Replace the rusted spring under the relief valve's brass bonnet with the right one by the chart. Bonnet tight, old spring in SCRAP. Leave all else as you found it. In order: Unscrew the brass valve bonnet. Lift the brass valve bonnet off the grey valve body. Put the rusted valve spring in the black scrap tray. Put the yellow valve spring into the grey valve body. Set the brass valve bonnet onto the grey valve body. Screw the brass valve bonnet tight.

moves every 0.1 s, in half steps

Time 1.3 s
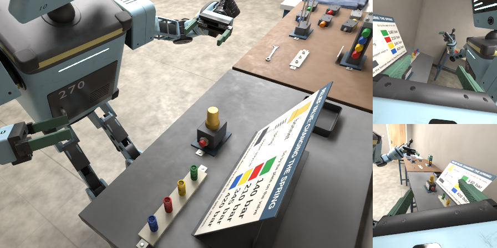C544 R433594353588507547546460421110e341653338 L509593451451507413413488548110e490631545

hold
B500502500
B501507500
B503515500
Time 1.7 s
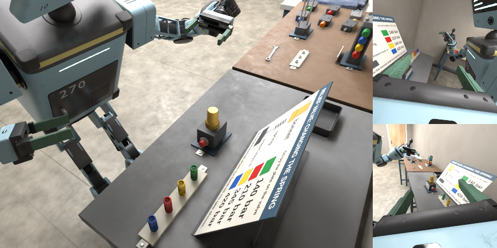C544 R433594353588506547546460421110e342653339 L510593452451508413413488548110e490631546

B505522500
B506527500
B506531500
B506533500
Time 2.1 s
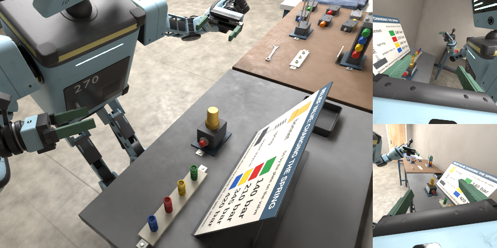C544 R444594361588507547546460421110e351653346 L520593459451508413413488548110e500631552

B507533499
B507531499
B506528500
B504523500
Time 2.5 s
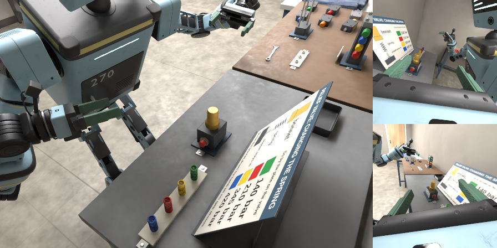C544 R455594369588507547546460421110e362653354 L531593467451507413413488548110e511631560

B503517500
B502510500
hold
hold
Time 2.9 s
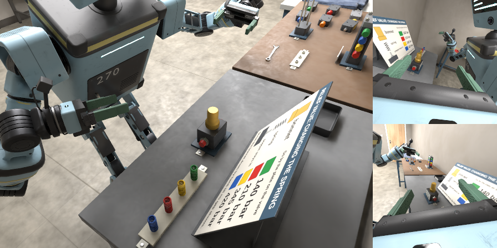C544 R458594371588507547546460421110e366653357 L534593470451507413413488548110e515631563

hold
hold
hold
hold
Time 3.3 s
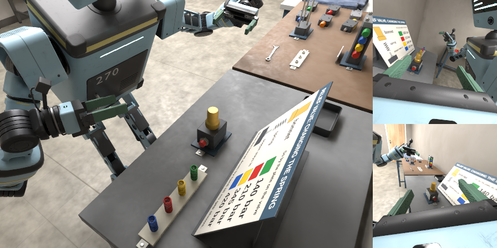C544 R457594371588507547546460421110e366653357 L534593469451507413413488548110e515631563

hold
hold
Le503516486
Le506536469
Le506548456
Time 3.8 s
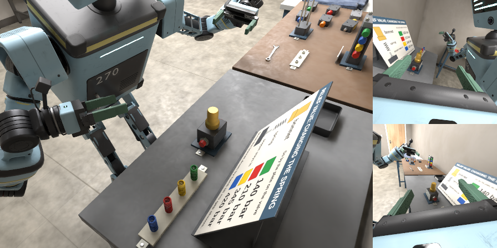C544 R457594371588507547546460421110e366653357 L534593470451507413413488548110e515635560

Le510548451
L498500498e510546447
Le512544441
Le510540437
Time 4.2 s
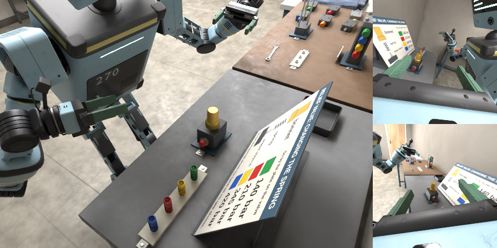C544 R457594371588507547546460421110e366653357 L534593470452507413413488547110e517645549

Le511536435
L500498498500502500500e511532433
Le510520451
hold
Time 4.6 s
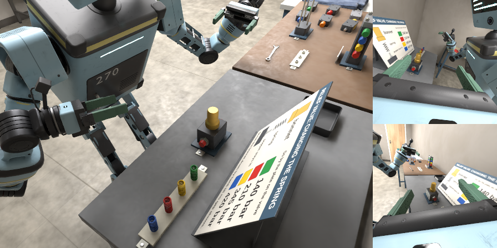C544 R458594371588507547546460421110e366653357 L534593469451507413413488548110e519652536

hold
hold
R509504504499502506460 L507504493504494499460
R521508508497504514500 L517508485509488498460
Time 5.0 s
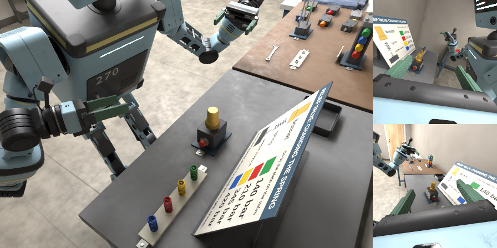C544 R459595372588509546546461420094e366653357 L535593468454509412412488545099e520652536

R534514515495506524500 L528512473513480498460
R545520519494508529500 L536514464517474497460
R550522518493512533500 L540516463521470496467
R550522518493512535500 L542516463521468496500
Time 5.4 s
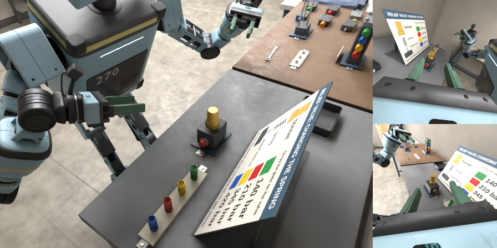C544 R469599376587530540549468419070e370642345 L543596461472522407404485526044e522648540

R547522519491512535500 L539516465521468496500
R549522520492510533500 L537516466521468496500e517472516
R549520520493510533500 L537516468521468496500
R547520519493512535500 L537516468521470496500
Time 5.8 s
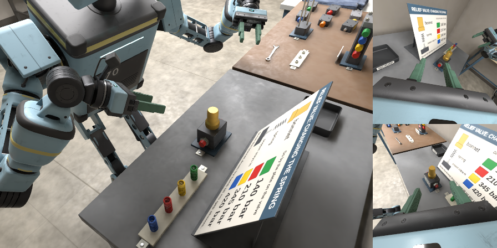C544 R479603380579553531549476416070e386631337 L551600454494538408401486501044e526641543

R547518521493512535500 L534516470521470496500
R547518521493510533500 L532516472521468496500
R545518521492510533500 L530514473519468496500
R545518519491510535500 L528514473519470496500
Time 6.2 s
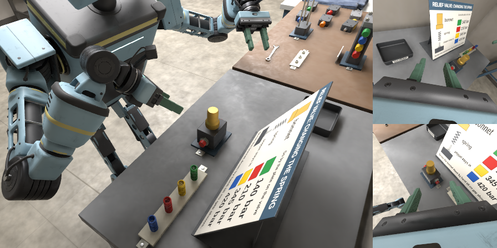C544 R489607385565573522547484413070e408621335 L558603447515551415403490477044e531631547

R545518519493510533500 L531518467519470496500
R545518521493510533500e578448519 L535522458519472498500
R543516521493510533500e566430515 L534532441517476497500
R543514519492512533500e559418513 L532538431515478497500
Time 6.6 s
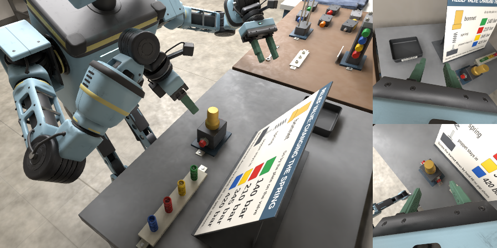C544 R499611389545588513544491411070e425609339 L565609437532561428410497457044e539622540

R543516519493512533500e557418521 L520536439511482496500
R543514519494510531500e555420529 L510526457509486498500
R543512521494510531500e556422537 L504514478
R543512521493510533500e558426548
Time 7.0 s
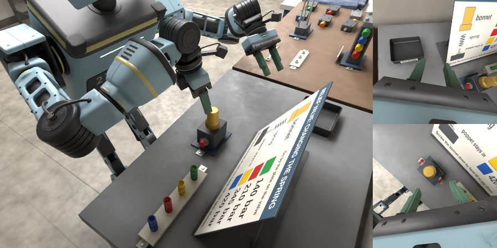C544 R509614393522597506538497407070e437591345 L567614429538564434414500450044e543625528

R545510521494510531500e560436559
R541510520494510529500e557446564
R532510514495508524500e544464555
R522504510495506515500e530476543
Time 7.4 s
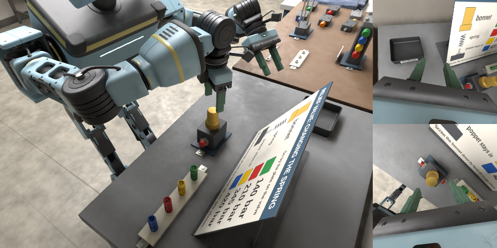C544 R517616397502600501532500405070e449580358 L567614430538564434414500450044e543625528

hold
R504500501500500502500 L498500500
R500500498
hold
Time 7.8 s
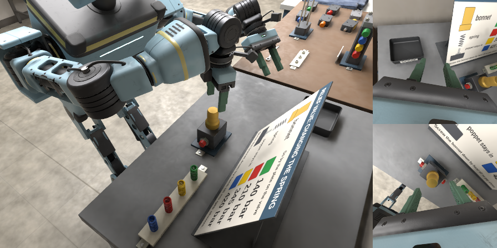C544 R517617398500600500531500405070e451578361 L567614429538564434413500450044e543625528

hold
hold
R497512504500508500480
R497524506500516500500
R497540507500524500500
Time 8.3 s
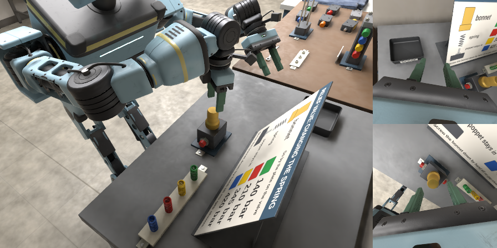C544 R517619398500600500526500403051e451580361 L567614429538564434413500450044e543625528

R495550507498532500500
R495556505498534500500
R497552504500532500500
R500542502500526500500
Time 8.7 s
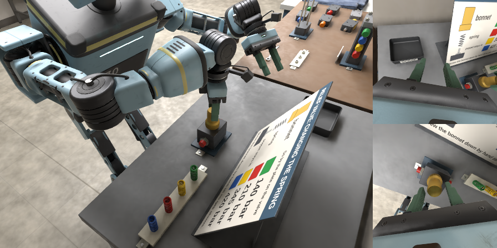C544 R516630400500600500502500400050e451586359 L567614429538564434413500450044e543625528

R500528500500518500500
R500514500
R500504500500502500500
hold
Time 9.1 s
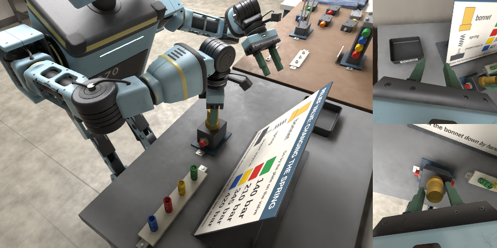C544 R516634400500600500494500400050e451588359 L567614429538564434413500450044e543625528

hold
R500500500500500500460
R500500500500500500460
R500500500500500500460
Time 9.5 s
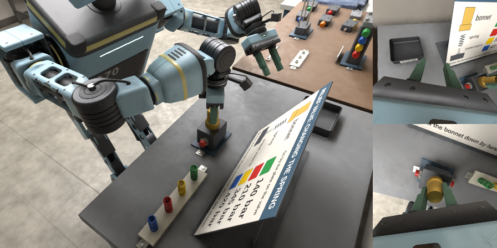C544 R516634400500600500494500400035e451587359 L567614429538564434413500450044e543625528

R500500500500500500465
hold
hold
R500500500500492500500
R500500500502476500500
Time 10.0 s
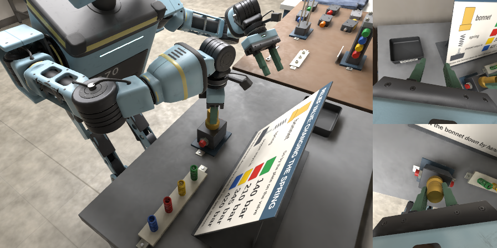C544 R516634400500600500496500400035e451587359 L567614429538564434413500450044e543625528

R500500500502454500500
R500500500502432500500
R500500500502416498500
R498500498504404499500
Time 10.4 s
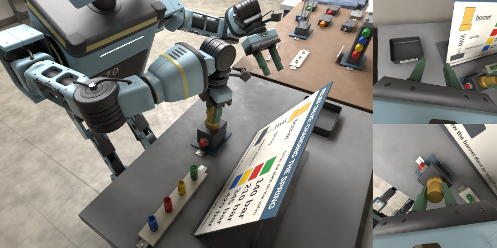C544 R516634400500600499548499412034e451588359 L567614430538564434413500450044e543625528

R498500498504396499500
R498500498504396501500
R498500498504396501500
R501500496506396501500
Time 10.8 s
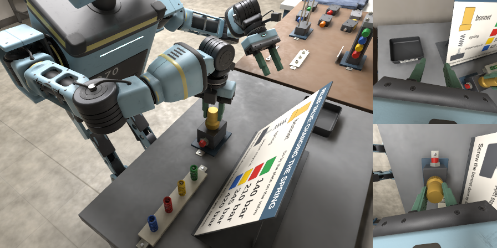C544 R516634400501600499596499472034e451588359 L567614430538564434413500450044e543625528

R501500496504396503500
R501500496504396503500
R501500496504396503500
R501500496502396502500
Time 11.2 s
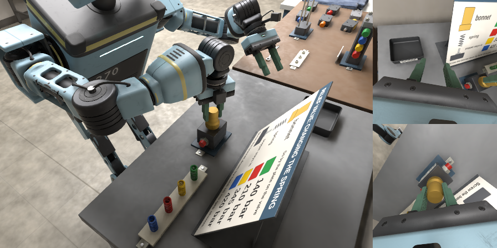C544 R516634400501600500588499547034e451589359 L567614430538564434413500450044e543625528

R503500496502396502500
R503500496502396502500
R505500497502394500500
R505500497502394500500
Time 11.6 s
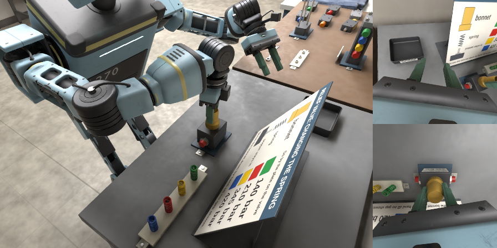C544 R516634400500600500529500596034e451589359 L567614429538564434413500450044e543625528

R505500497502396500500
R504498499502396500500
R506498499502420500500
R506500501502462500500
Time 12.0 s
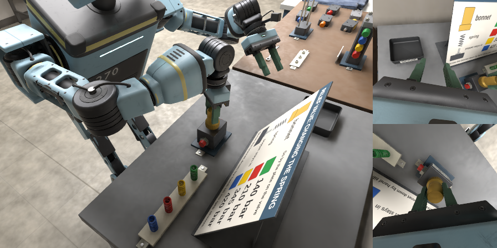C544 R516634399500600499465501594034e451589359 L567614429538564434413500450044e543625528

R506500501502490500500
hold
hold
R506500501502502500512
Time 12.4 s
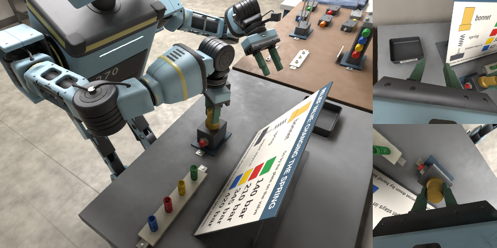C544 R516634399500600499464501593035e451589359 L567614429538564434413500450044e543625528

hold
hold
hold
R498498500500524500500
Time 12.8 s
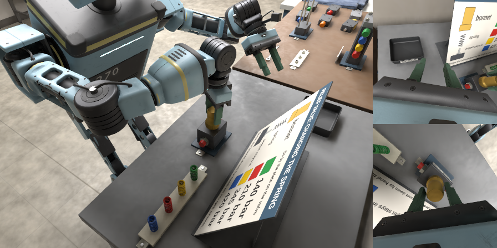C544 R516634400500600500466500594046e451589359 L567614429538564434413500450044e543625528

R498500500500564500500
R500500500500594500500
R500500500498604500500
R500500500498606502500
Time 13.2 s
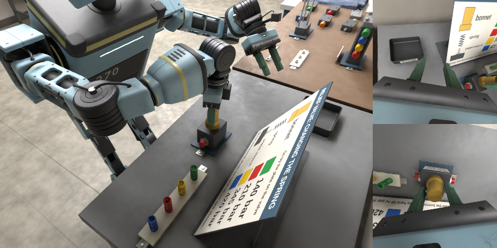C544 R516634400500600500533500594046e451589359 L567614429538564434413500450044e543625528

R500500500500606502500
R500500500500606500500
R500500500498604500500
R500500500498606502500
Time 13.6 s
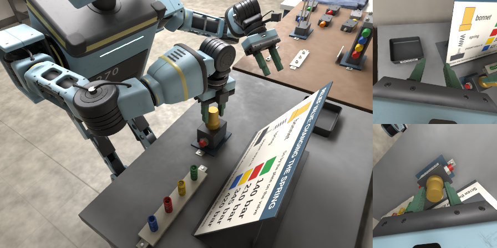C544 R516634400500600500590500543046e451589359 L567614429538564434413500450044e543625528

R500500500498606502500e500492500
R500500500498606500500
R500500500500604500500
R500498500500604500500
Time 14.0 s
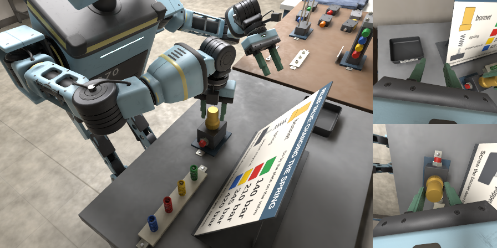C544 R516634400500600500597500476046e451588359 L567614430538564434413500450044e543625527

R500500500498606502500
R500500500498606502500
R500502500498606500500
R500500500498606500500
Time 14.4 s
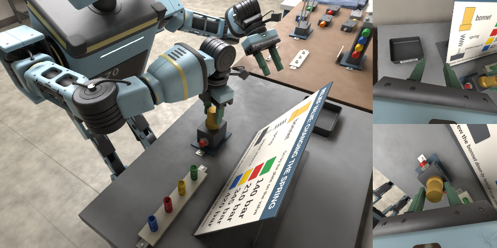C544 R516634400500600500542500409046e451588359 L567614429538564434413500450044e543625527

R500500500500606500500
R500500500500606500500
R500500500498604502500
R500500500498604502500
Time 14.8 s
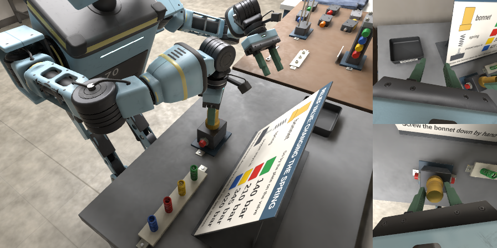C544 R516634400500600500466500406046e451587359 L567614429538564434413500450044e543625527

R500500500498606500500
R500500500500606500500
R500500500500606502500
R500500500498606502500
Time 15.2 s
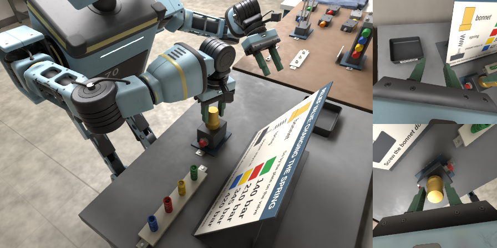C544 R516634400500600500409500458046e451587359 L567614429538564434413500450044e543625527

R500500500498606502500
R500500500500604500500
R500500500500604500500
R498500500498582502500
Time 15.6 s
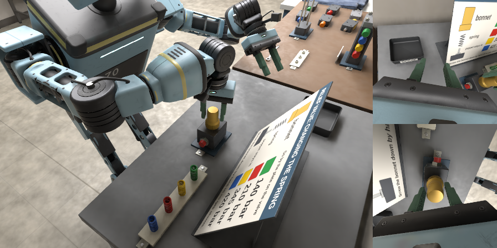C544 R516634400500600500405500533046e450586359 L567614429538564434413500450044e543625527

R500500500500540502500
R500500500500512500500
R500500500
hold
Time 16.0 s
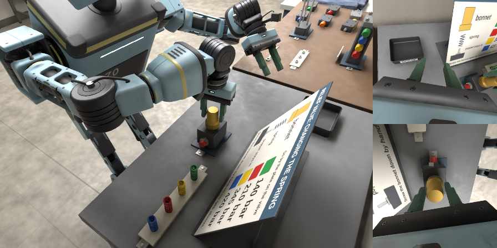C544 R516634400500600500410500543046e450586359 L567614429538564434413500450044e543625527

R500500500500498500460
R500500500500498500460
R500500500500500500460
R500500500500500500465
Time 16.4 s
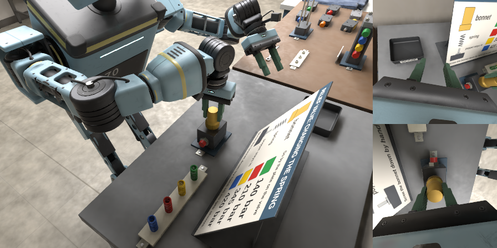C544 R516634400501600500409501542034e450586359 L567614429538564434413500450044e543625527

hold
hold
R500500500502476502500
R500500500502434502500
R500500500502406500500
